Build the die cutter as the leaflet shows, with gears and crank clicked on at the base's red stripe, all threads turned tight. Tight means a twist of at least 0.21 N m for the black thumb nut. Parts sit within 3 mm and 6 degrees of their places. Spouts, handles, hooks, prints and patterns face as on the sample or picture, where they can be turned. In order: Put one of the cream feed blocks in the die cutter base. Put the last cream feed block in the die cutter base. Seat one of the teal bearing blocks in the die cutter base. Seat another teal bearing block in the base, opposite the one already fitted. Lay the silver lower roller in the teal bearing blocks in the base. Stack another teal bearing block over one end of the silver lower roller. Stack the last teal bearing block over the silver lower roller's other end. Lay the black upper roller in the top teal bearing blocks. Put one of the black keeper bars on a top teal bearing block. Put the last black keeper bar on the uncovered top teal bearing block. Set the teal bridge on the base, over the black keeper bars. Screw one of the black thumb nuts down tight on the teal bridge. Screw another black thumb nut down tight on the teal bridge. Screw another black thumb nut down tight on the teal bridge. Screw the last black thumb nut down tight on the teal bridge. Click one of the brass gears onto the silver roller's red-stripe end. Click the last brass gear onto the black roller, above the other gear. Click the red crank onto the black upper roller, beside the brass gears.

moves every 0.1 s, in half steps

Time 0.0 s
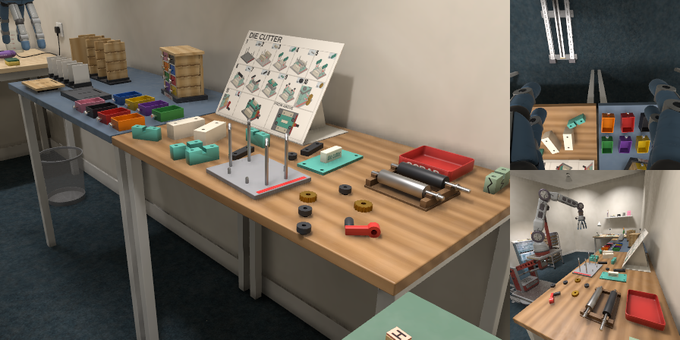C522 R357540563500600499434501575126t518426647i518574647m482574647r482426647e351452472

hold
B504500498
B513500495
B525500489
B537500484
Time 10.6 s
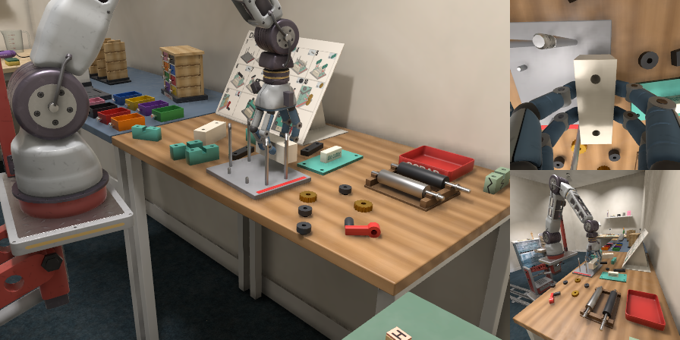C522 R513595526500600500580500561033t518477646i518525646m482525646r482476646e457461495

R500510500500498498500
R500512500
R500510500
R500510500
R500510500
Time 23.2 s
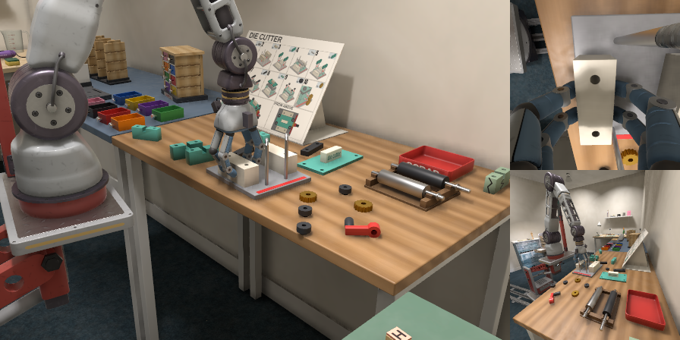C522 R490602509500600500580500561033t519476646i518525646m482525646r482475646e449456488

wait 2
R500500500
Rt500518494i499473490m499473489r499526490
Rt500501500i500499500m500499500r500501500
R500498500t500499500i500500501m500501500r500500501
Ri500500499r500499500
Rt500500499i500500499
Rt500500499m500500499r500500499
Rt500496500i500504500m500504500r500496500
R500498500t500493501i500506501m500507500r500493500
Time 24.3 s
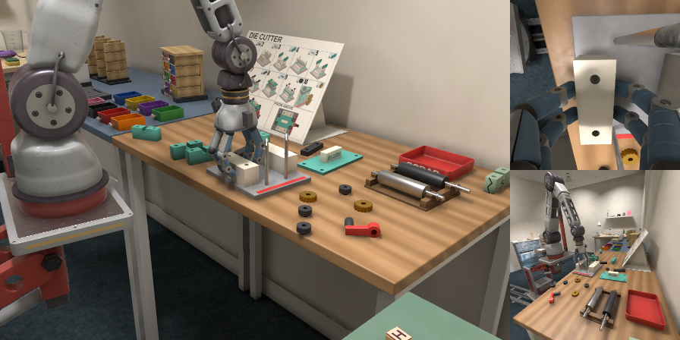C522 R490602509500600500580500560040t519473645i518528646m482528646r482472646e449456488

R500488500m500506500
R500476500i500503500m500503500r500497500
R500456502t500499500
R501434508
R503422519
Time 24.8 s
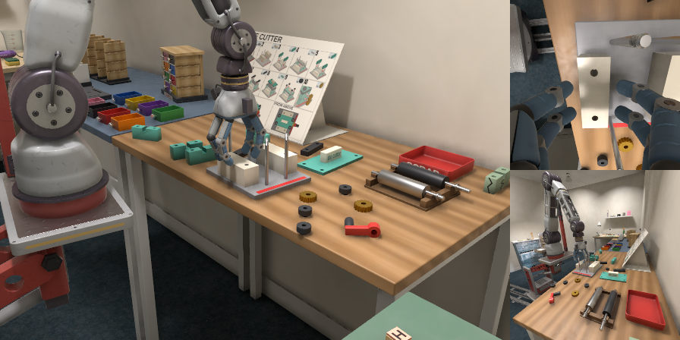C522 R490592510501600500580499560051t519467646i518533646m482533646r482467646e441452485

R506424529
R507432546
R510442562
R514460579500502502500
R516476594
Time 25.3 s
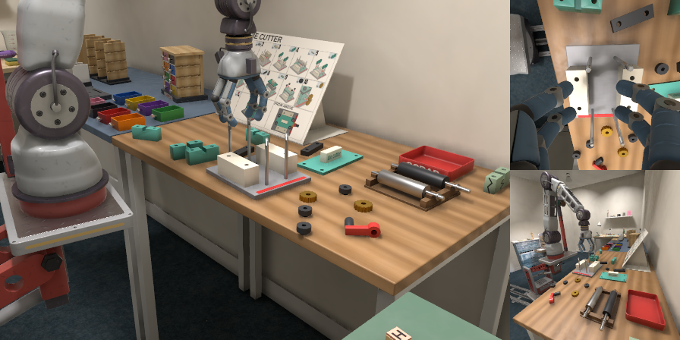C522 R493575524500600500580500560051t519467646i518533646m482533646r482467646e433450485

R518490602
R518498602500502500500
R518504602
R518504604502502500500
R518504604
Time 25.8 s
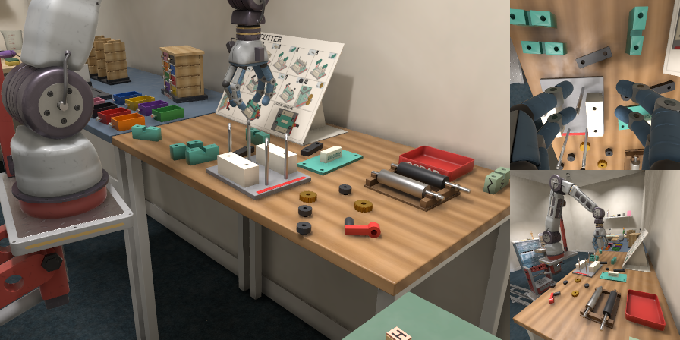C522 R498575552500600499581501559051t519467646i518533646m482533646r482467646e442456500

R516504602502502500500
R515512596
R515526585502502500500
R512542567
R507558544
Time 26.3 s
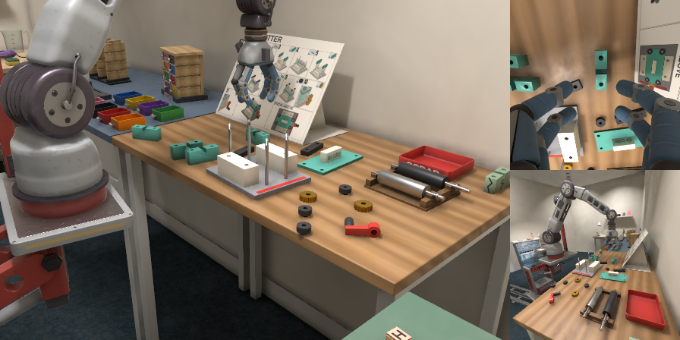C522 R502580575499600500582501557051t519467646i518533646m482533646r482467646e449466515

R504558523500500500500
R504548511
R502530502
R500514500
hold
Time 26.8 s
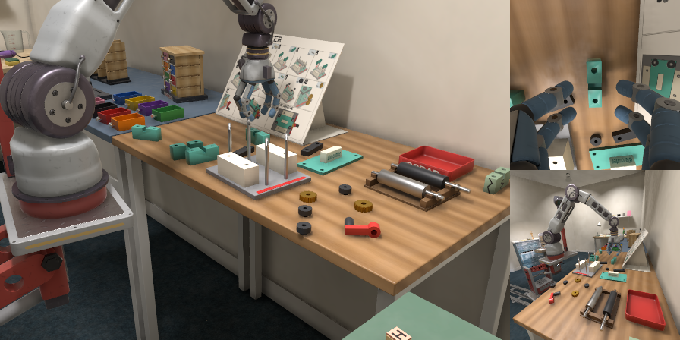C522 R502591579499600499582501557051t519467646i518533646m482533646r482467646e453471521

hold
R500510500t500503500i500497500m500497500r500503500
R500526500t500505500i500495500m500495500r500505500
R500542498
R502550498t500505500i500495500m500495500r500505500
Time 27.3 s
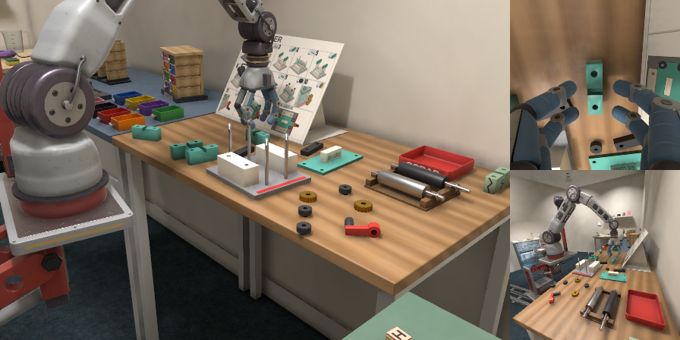C522 R502597578499600499582501557042t519471646i518529646m482529647r482471646e455473523

R502550500t500501500i500499500m500499500r500501500
R500542500t500508498i500488497m500488497r500512497
R498530500t500501500i500499500m500499500r500501500
R500520500t500503500i500496500m500496500r500504500
R500510500t500498501i500503501m500503501r500496501
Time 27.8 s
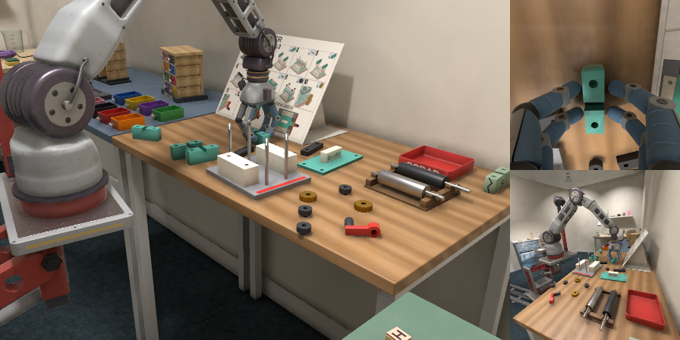C522 R502606578499600499582501557032t519476646i518524646m482524646r482477646e458478526

Ri500502501r500498501
Ri500502501
hold
Rt500501500i500499500m500499500r500502500
Rt500505500i500495500m500496500r500505500
Rr500505500
Rt500505500i500495500m500496500r500505500
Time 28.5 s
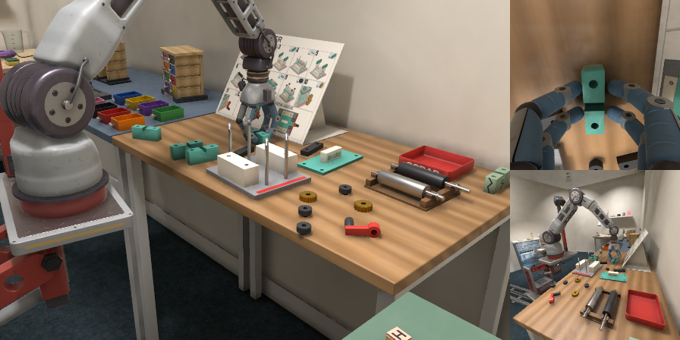C522 R502606578499600500582501557028t519479646i518522647m482522646r482478647e458478526

Rt500504500i500495500m500496500r500505500
Rt500505500i500495500m500496500r500505500
Rt500505500i500495500m500496500r500505500
Rt500506498i500490497m500492498r500509497
Rt500518491i500471486m500473487r500528486
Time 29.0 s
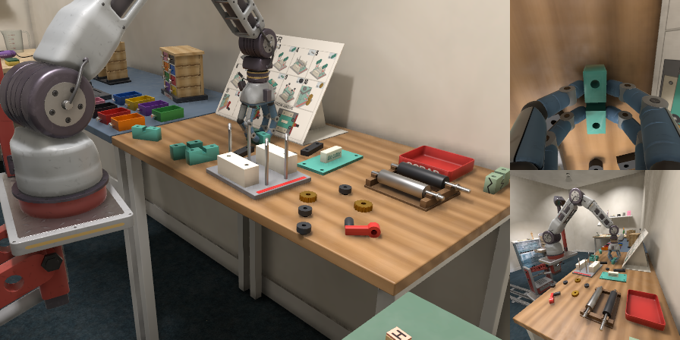C522 R502606578499600500582501557020t519483647i518519647m482519646r482483647e458478526

Rt500530483i500457472m500458474r500542473
R500498500t500533480i500453467m500455469r500545468
R500484500i500454468m500456470r500544469
R500466500t499531481m500456471
R500448498
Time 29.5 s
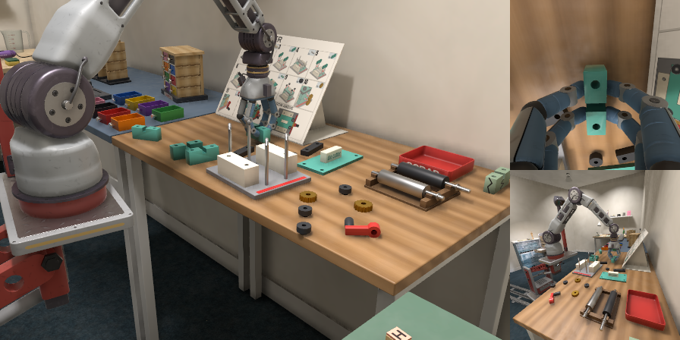C522 R502601578499600500582501557017t519485645i518517646m482517645r482484646e457476525

R499438496r500544470
R498432489
R496434485
R495436479
R494440473500502500500
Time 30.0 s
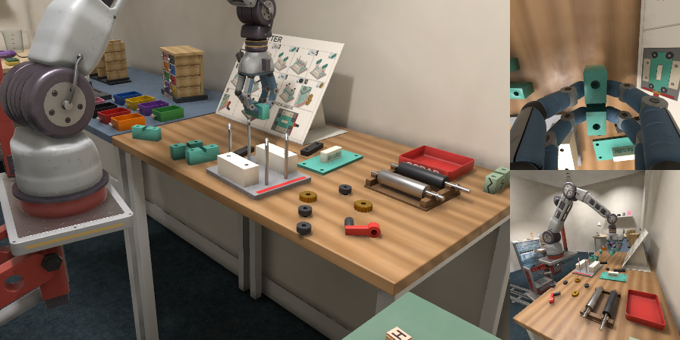C522 R501584574499600500582501557017t518485645i518517646m482517645r482485646e451468517

R493448468500512500500
R491458466500524500500
R491466464500542502500
R490468460500560502500
R489474456498566500500
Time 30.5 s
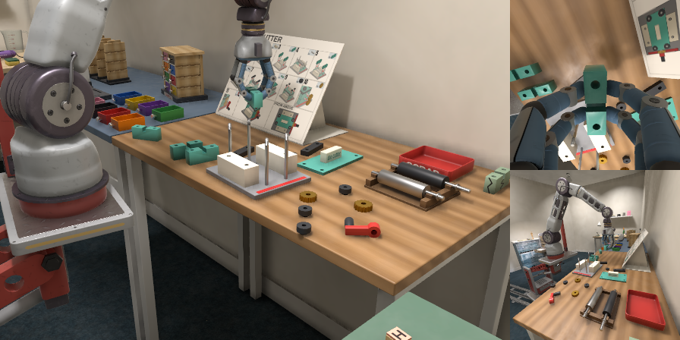C522 R499573565499600500597501524017t518485645i518517646m482517645r482485646e445460507

R488478449498568500500
R487482443500568500500
R486484435500568500500
R485486431500566500500
R485486431500566502500
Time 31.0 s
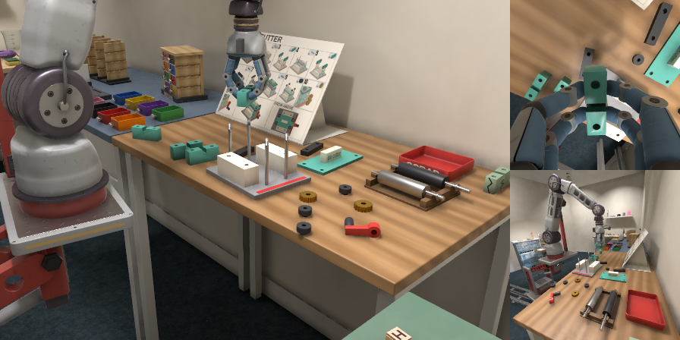C522 R495569548499600500592501462017t518485645i518517646m482517645r482485646e438453496

R483486430498568502500
R485490431498566500500
R487498441498558500500
R491508456500546500500
R494522475500526500500
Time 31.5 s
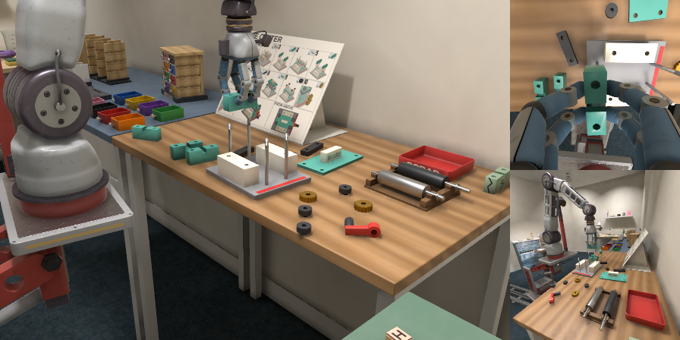C522 R492568533499600500561501421017t518485645i518517646m482517645r482485646e431449486

R496530487
R499522496
hold
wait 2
R500502502
R500508502
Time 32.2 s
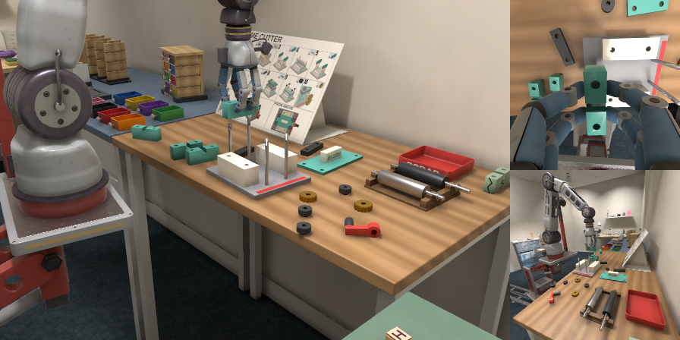C522 R491572532499600500560500420017t518485645i518517646m482517645r482485646e433450487

R498510502
R498510500
R498510500
R500512500
R500510502
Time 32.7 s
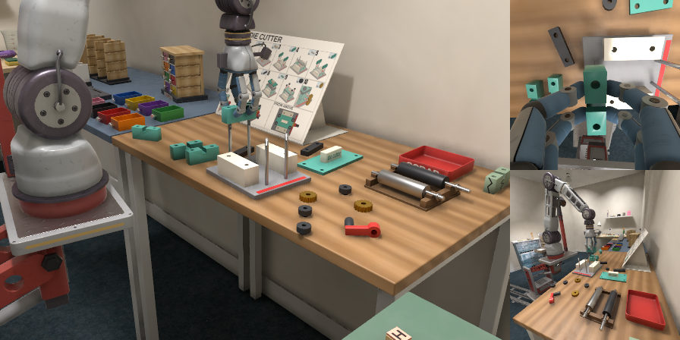C522 R491575532499600500560500420017t518485645i518517646m482517645r482485646e434450488

R500510500
R500510500
R500512500t501531482i499454468m499456470r499543471
R500512500
R500512500
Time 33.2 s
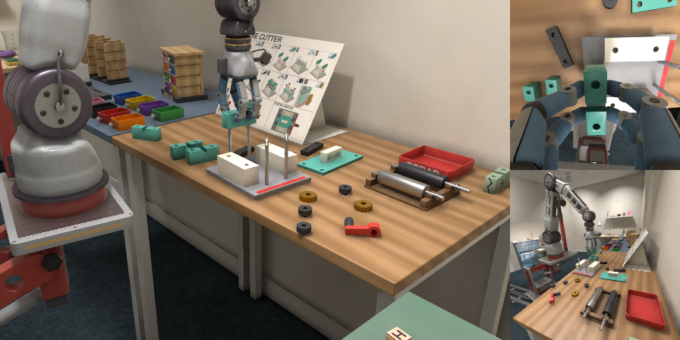C522 R491578532499600500560500420017t519485645i518518646m482517645r482484646e436451489

R500510500
R500510500
R500500500
hold
hold
hold
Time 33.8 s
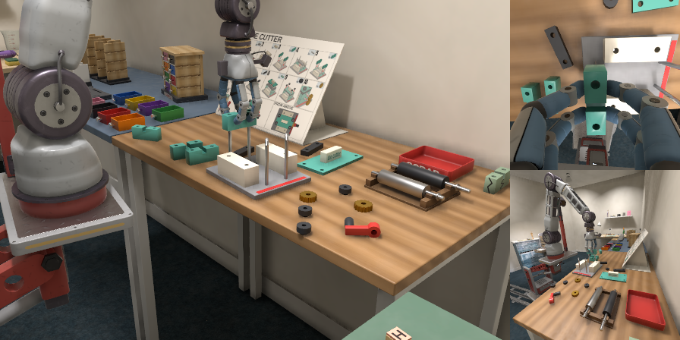C522 R491579532499600500560500420017t519485645i518517646m482517645r482484646e436451490

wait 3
R500502500498500500500
R500504498
R500506498
R500510498
R500500500
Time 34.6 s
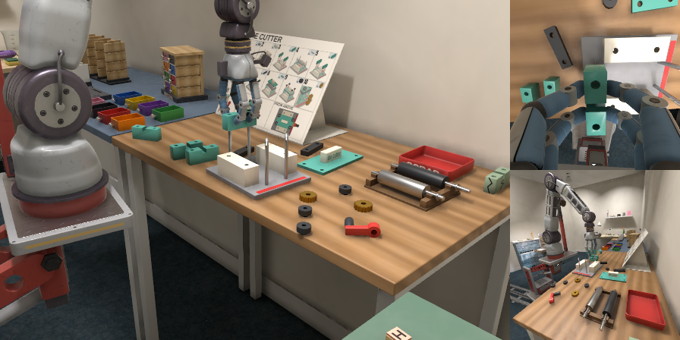C522 R491579532500600499560500420017t519485645i518517646m482517645r482484646e436451490

hold
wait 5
R500502498
R500504498
hold
R500504500
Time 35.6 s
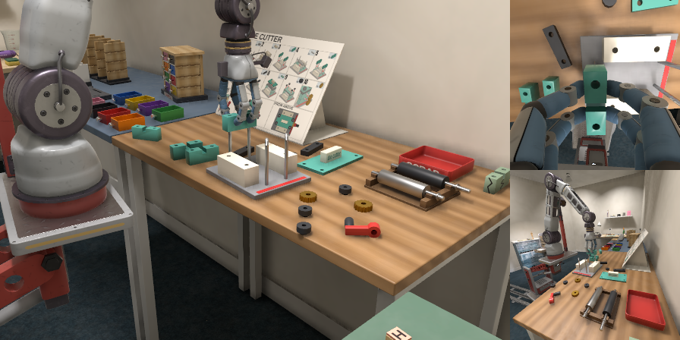C522 R491580532499600499560500420017t519485645i518517646m482517645r482484646e437452490

R500504500
R500504500
R500504500
R500506500
R500506500
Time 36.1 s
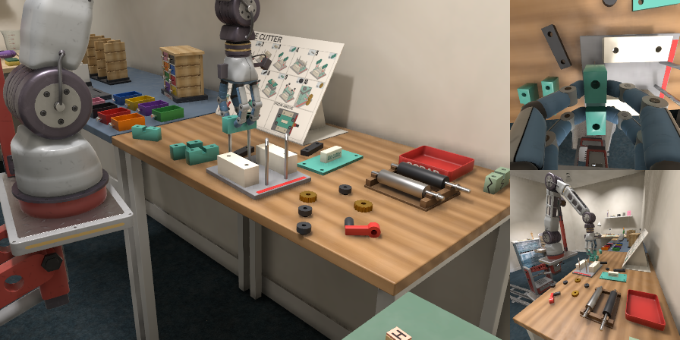C522 R491581531499600499560500420017t519485645i518517646m482517645r482484646e437452491

R500506500
R500506500
R500506500
R500506500
R500506500
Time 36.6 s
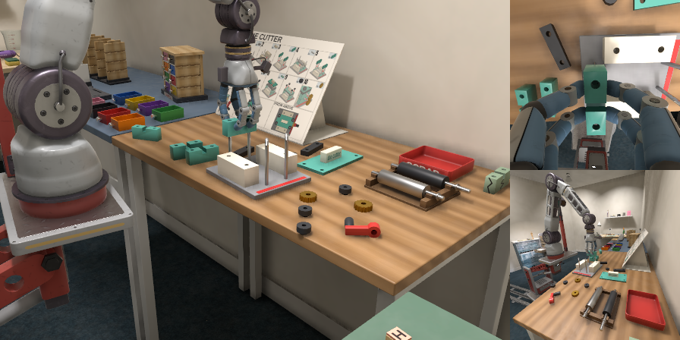C522 R491583531499600499560500420017t519485645i518517646m482517645r482484646e438452491

R500504500
R500504500
R500506500
R500506500
R500506500
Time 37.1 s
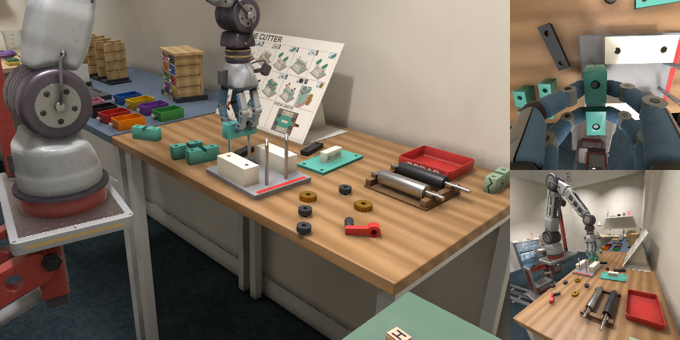C522 R491585531499600499560500420017t519485645i518517646m482517645r482484646e439453492

R500506500
R500506500
R500504500
R500506500
R500506500
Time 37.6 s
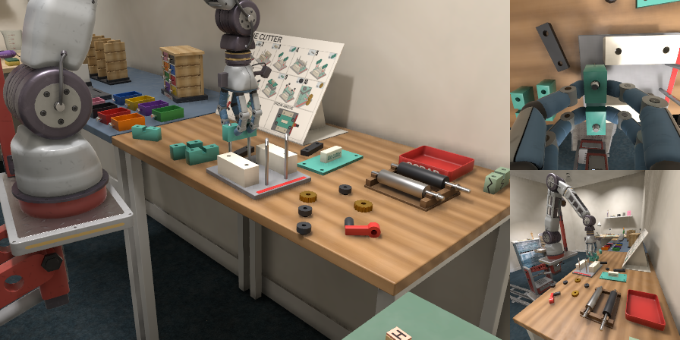C522 R491586531499600499560500420017t519485645i518517646m482517645r482484646e440453493

R500506500
R500504500
R500506500
R500506500
R500506500
